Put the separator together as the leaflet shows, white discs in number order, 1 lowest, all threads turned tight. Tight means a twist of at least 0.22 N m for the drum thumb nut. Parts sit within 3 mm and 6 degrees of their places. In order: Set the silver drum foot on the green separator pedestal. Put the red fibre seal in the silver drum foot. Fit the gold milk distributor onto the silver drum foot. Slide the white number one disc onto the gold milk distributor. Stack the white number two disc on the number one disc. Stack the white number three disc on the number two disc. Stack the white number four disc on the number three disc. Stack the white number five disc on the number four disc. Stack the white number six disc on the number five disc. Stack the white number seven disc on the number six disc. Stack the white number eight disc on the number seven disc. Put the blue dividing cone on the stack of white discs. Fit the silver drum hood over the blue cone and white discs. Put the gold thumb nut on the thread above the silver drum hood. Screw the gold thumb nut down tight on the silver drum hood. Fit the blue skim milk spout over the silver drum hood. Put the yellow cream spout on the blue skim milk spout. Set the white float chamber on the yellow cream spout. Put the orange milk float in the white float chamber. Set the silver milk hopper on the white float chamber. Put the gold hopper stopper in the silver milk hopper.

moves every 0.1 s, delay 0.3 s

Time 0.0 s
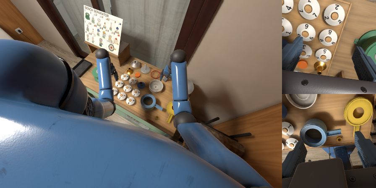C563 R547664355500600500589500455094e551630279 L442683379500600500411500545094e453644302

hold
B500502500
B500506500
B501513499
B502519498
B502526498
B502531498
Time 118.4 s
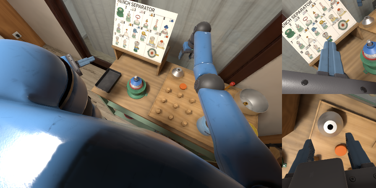C563 R576647395499599517600500505062e565592306 L443601349571521567540567437000e444647280

R500521500e500522500 L500521500e500521500
R500522500e500522500 L500522500e500521500
R500521500e500522500 L500521500e500521500
R500520500e500522500 L500520500e499521500
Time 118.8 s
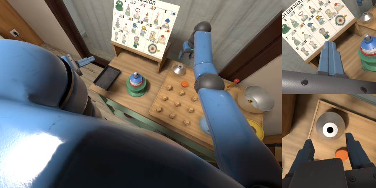C563 R576647395499599517600500505062e565592306 L443600349571521567540567437000e444647280

R500520500e500522500 L500520499e499521500
R500518499e500522500 L500518499e498521501
R500513500e500520500 L500514500e495519504
R500507500 L499507500e496511503
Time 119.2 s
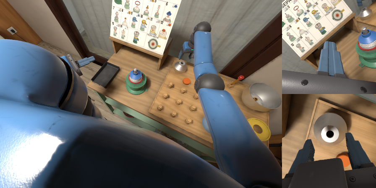C563 R576647395499599517600500505062e565591306 L443600349571521567540567437000e444647280

hold
L500500499
hold
hold
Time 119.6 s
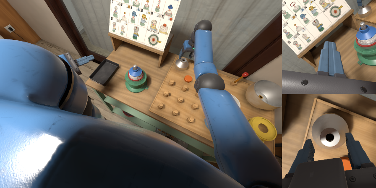C563 R576645395499599517600500505062e565592306 L443599349571521567540567437000e443648281

hold
R500504500500501500500
R501507499
R501509499501500500500
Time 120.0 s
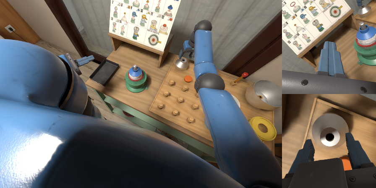C563 R576646395499599517600500505062e565592307 L443599349571521567540567437000e443648281

R501511499
R500513500
R500513500500500500460
R500508500500500500460
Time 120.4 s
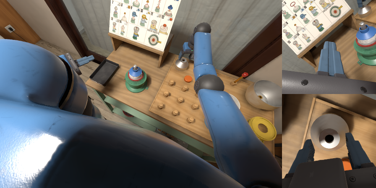C563 R576649395499598518600500505062e565594306 L443599349571521567540567437000e443648281

R500504500500500500460
R500501500
R500500500500500500460
R500502499500500500460
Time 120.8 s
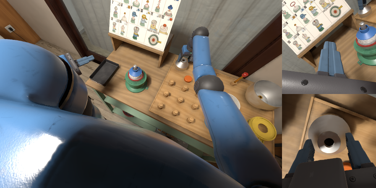C563 R576653395499598517600500505062e565594306 L443599349571521567540567437000e443648281

hold
hold
hold
hold
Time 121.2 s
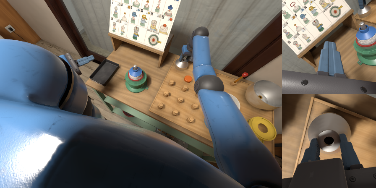C563 R576653395499598518600500505040e565594306 L443599349571521567540567437000e443648281

hold
R500500500 L500498500
R500496500e500493501 L500495500e500495500
R500490500e500487501 L500489500e501489500
R500482500e500482500 L500484500e501483499
R500478499e500480500 L500479499e500480500
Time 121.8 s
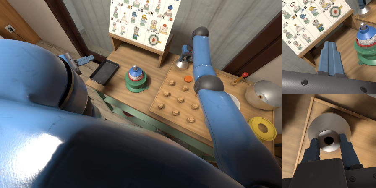C563 R576653395499598518600500505040e565594306 L443599349571521567540567437000e443648281

R500473499e500479500 L500474499e497478502
R500472499e500479500 L500474499e496478503
R500476500e500479500 L500477500e498479501
R500480500e500479500 L500480500e500480500
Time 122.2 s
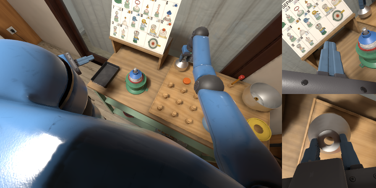C563 R576653395499598517600500505040e565594306 L443599349571521567539567437000e443648281

R500479500e500479500 L500480500e500480500
R500478500e500479500 L500479499e500480500
R500479499e500479500 L500480499e501480500
R500480499e500479500 L500480500e501480499
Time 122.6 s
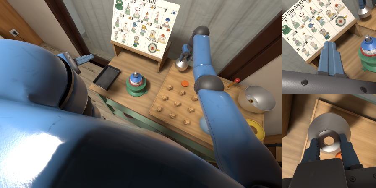C563 R576652395499598517600500505040e565594306 L443597349571521567539567437000e442648282

R500479500e500479500 L500479500e500479500
R500479500e500479500 L500479500e500479500
R499477500e500479500 L500478499e499479500
R499478499e500479500 L500479499e500480500
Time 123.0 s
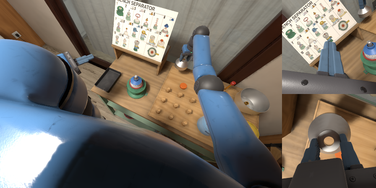C563 R576652395499598517600500505040e565595306 L443597349571521567539567437000e442649282

R500479499e500479500 L500480499e501480499
R500479499e500479500 L500480500e501479499
R500478500e500478500 L500479500e500479500
R500480500e500478500 L500480500e500480500
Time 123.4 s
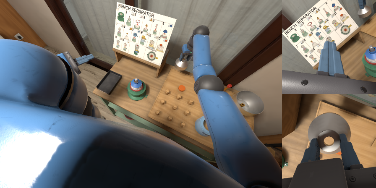C563 R576652395499598517600500505040e565595306 L443597349571521567539567437000e441649282

R500484499e500479500 L499484499e503481498
R500489499e500484500 L500490499e505485497
L500495499
R500498500
